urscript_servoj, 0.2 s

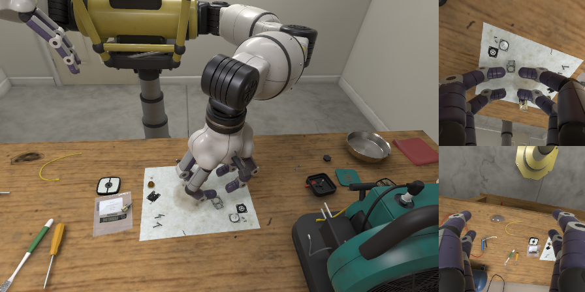R joints 129 40 -95 106 -56 100 146, 549 -238 1170, 0 0 -100, -21 98 0, 202, tips 29 -117 235, 29 116 235, -29 116 235, -29 -116 235. L joints 99 28 -86 66 -83 102 -29, 848 288 968, -6 -3 -100, 37 -93 1, 28, tips 29 27 210, 29 -27 211, -29 -26 210, -29 26 210. Torso joints 528. Camera 1317 226 1561, -73 10 -68, 8 100 5
servoj([2.2457, 0.6917, -1.6624, 1.8476, -0.9789, 1.7533, 2.5436]) # right
rq_move(0) # right
set_thumb([0.029, -0.117, 0.235]) # right
set_index([0.029, 0.116, 0.235]) # right
set_middle([-0.029, 0.116, 0.235]) # right
set_ring([-0.029, -0.116, 0.235]) # right
servoj([1.7204, 0.4808, -1.4960, 1.1466, -1.4469, 1.7816, -0.5085]) # left
rq_move(220) # left
set_thumb([0.029, 0.027, 0.210]) # left
set_index([0.029, -0.027, 0.211]) # left
set_middle([-0.029, -0.026, 0.210]) # left
set_ring([-0.029, 0.026, 0.210]) # left
set_torso([0.528])

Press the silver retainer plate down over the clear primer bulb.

servoj([2.2454, 0.6931, -1.6618, 1.8481, -0.9784, 1.7524, 2.5433]) # right
servoj([1.7216, 0.4886, -1.5016, 1.1704, -1.4653, 1.7670, -0.4961]) # left
set_thumb([0.029, 0.026, 0.210]) # left
set_index([0.029, -0.026, 0.211]) # left
